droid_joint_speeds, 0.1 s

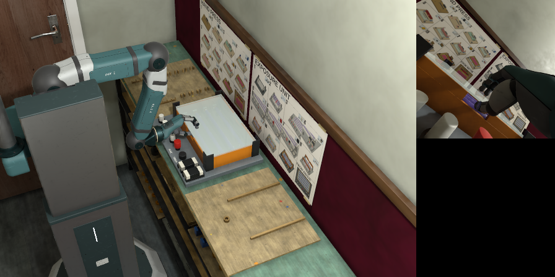R joints 91 82 120 -111 -1, 68 -476 919, -2 -78 -62, 0 -62 78, 25, tips 15 24 124, 24 64 125, 6 64 125. Torso joints 811. Base. Camera -1281 77 2225, 66 -31 -68, -42 -91 0

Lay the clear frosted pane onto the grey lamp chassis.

[0.00, -0.36, 0.47, 0.24, 0.02, 0.77, 0.000, 0.010, -0.003, 0.000, 0.000, 0.000, 0.000, -0.011, 0.000, -0.001, 0.000, 0.000, 0.00]
